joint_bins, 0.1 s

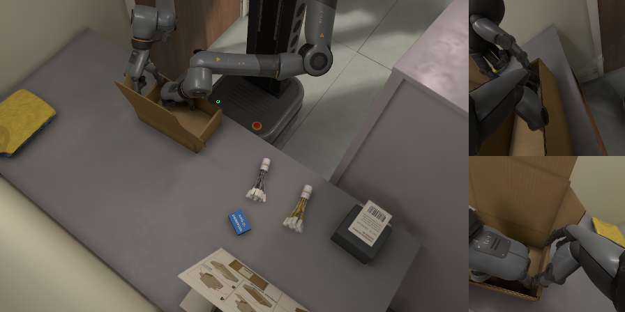R joints 15 23 -34 111 13 -71 55, 558 -63 90, -1 33 -94, 100 -6 -3, 46, tips 17 4 124, 27 89 125, 6 44 75, -13 40 67. L joints 29 30 -46 99 58 -61 -24, 512 0 17, -4 -3 -100, -28 96 -2, 62, tips 17 8 122, 28 -96 126, 6 -44 75, -13 -40 67. Torso joints 650. Base. Camera 1022 601 1146, -37 -26 -89, -59 81 1

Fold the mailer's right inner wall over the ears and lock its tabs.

129 128 129 130 129 125 128 123 128 128 128 128 128 128 128 128 128 128 128 128 128 128 128 128 128 129 128 160 128 128 128 128 128 128 128 128 128 128 128 128 128 128 128 128
